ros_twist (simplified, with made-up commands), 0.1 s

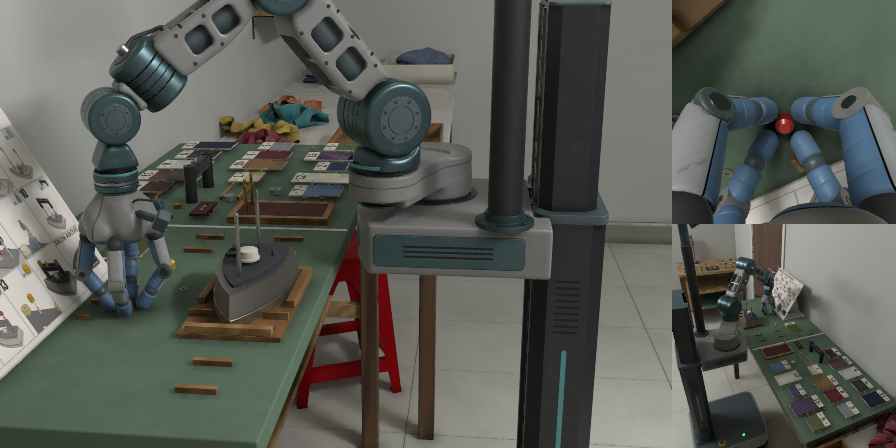R 468 375 18, 1 0 -100, 98 21 1, 24, tips 0 -21 157, 22 0 158, 0 22 158, -21 0 158. Base. Camera -12 1470 493, 15 -94 -31, -99 -15 -2

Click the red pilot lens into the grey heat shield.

twist: {linear: {x: 0.000, y: 0.000, z: 0.000}, angular: {x: 0.00, y: 0.00, z: 0.00}}
gripper: {position: 0.014}
thumb: {thumb_x: 0.000, thumb_y: 0.000, thumb_z: 0.000}
index: {index_x: 0.000, index_y: 0.000, index_z: 0.000}
middle: {middle_x: 0.000, middle_y: 0.000, middle_z: 0.000}
ring: {ring_x: 0.000, ring_y: 0.000, ring_z: 0.000}
cmd_vel: {linear: {x: 0.000, y: 0.000}, angular: {z: 0.00}}
